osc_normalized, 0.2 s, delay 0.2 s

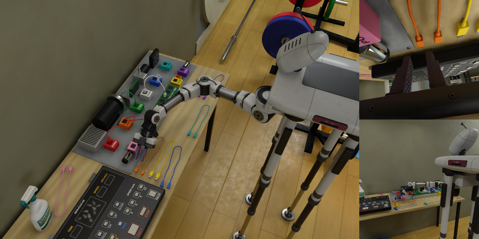R 753 395 911, 1 71 -70, -100 1 0, 23. Base. Camera 209 1309 2415, 23 -62 -75, -92 -39 4

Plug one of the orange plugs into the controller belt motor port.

[-0.001, 0.040, -0.092, 0.000, 0.000, 0.000, 0.59, 0.000, 0.000, 0.000]
